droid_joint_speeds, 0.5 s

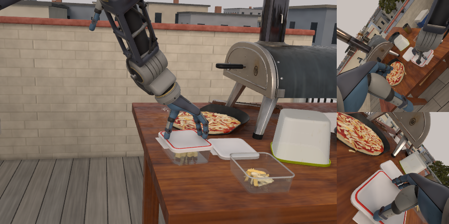R joints -3 55 35 96 73 -31 -73, 764 136 57, 2 7 -100, 99 12 3, 81, tips 13 -6 104, 18 85 105, 3 94 105, -11 86 102. L joints 18 -3 -9 125 33 29 -52, 581 265 313, 0 0 -100, -100 0 0, 81, tips 13 10 103, 18 -89 104, 3 -89 105, -11 -90 102. Torso joints 634. Camera 559 -682 345, 19 95 -26, 98 -18 5

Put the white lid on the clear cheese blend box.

[0.00, 0.00, 0.09, -0.32, 0.54, -0.09, -0.60, 0.00, -0.001, -0.023, -0.011, 0.000, 0.023, -0.012, 0.000, 0.001, -0.008, 0.000, 0.022, -0.009, 0.00, 0.00, 0.00, 0.01, 0.01, -0.01, -0.02, 0.00, 0.000, 0.000, 0.000, 0.000, 0.000, 0.000, 0.000, 0.000, 0.000, 0.000, 0.000, 0.000, 0.004]
